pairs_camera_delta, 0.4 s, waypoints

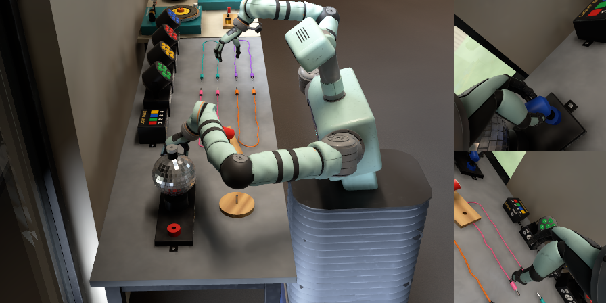R 6 -359 2137, 2 82 57, -96 17 -22, 56, tips 13 5 105, 20 74 105, 5 74 105. L -162 24 1790, 2 79 62, 100 -2 -1, 29, tips 14 -16 104, 20 -56 105, 6 -58 104. Base. Camera 1149, -1 -82 -57

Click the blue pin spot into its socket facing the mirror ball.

R: position x=-1 y=+0 z=-1 grip=+1 thumb thumb_x=-1 thumb_y=+0 thumb_z=+0 index index_x=+0 index_y=+0 index_z=+0 middle middle_x=+0 middle_y=+1 middle_z=+0 | L: position x=-1 y=-2 z=-4 rotation rx=-0.1 ry=+0.1 rz=-0.2 grip=-16 thumb thumb_x=+2 thumb_y=-27 thumb_z=-8 index index_x=-2 index_y=+13 index_z=-4 middle middle_x=-1 middle_y=+12 middle_z=-4 | base forward=+0 left=+0 turn_left=+0.0
